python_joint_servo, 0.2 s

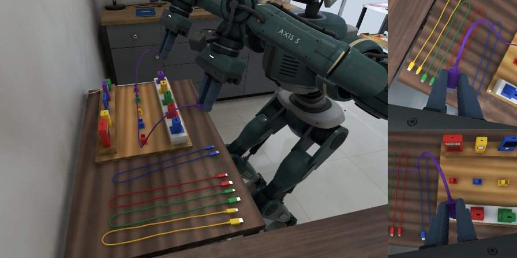R joints 116 30 -86 97 90 -91 -117, 508 -90 315, 47 4 -88, 8 -100 0, 11. L joints 113 43 -84 95 92 -99 -124, 514 210 304, 34 2 -94, 8 -100 1, 15. Torso joints 284. Base. Camera 736 642 614, -32 -71 -62, -91 41 0
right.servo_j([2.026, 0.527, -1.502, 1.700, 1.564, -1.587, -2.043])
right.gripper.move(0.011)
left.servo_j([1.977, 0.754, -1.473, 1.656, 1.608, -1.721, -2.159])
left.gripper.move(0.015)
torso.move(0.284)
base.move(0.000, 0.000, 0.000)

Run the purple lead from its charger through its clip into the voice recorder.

right.servo_j([2.026, 0.530, -1.502, 1.702, 1.564, -1.586, -2.044])
right.gripper.move(0.000)
left.servo_j([1.978, 0.751, -1.473, 1.656, 1.608, -1.722, -2.157])
left.gripper.move(0.000)
base.move(0.000, -0.009, -0.008)
